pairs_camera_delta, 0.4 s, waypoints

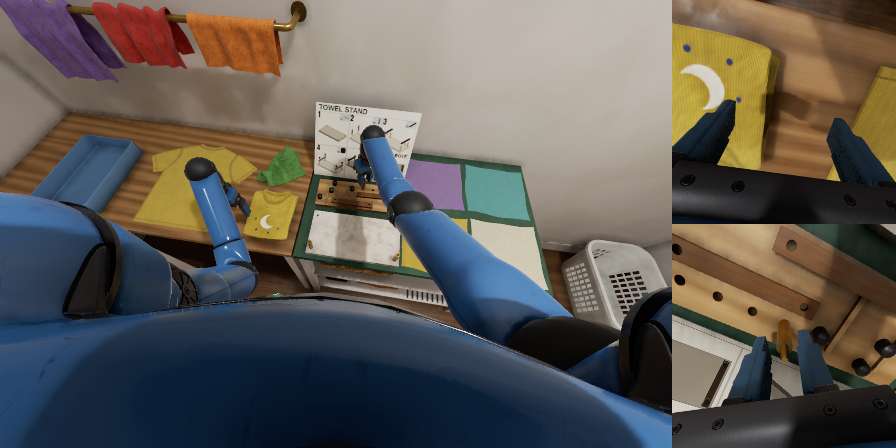R 117 -178 914, 0 43 90, -89 42 -20, 29. L -374 -49 822, 0 44 90, -99 -12 6, 94. Base. Head 8 64. Camera 824, 0 -44 -90

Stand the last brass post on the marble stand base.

R: position x=+1 y=+10 z=+20 rotation rx=+0.4 ry=-0.1 rz=+0.0 | L: position x=+0 y=+0 z=+0 | base forward=+0 left=+0 turn_left=+0.0
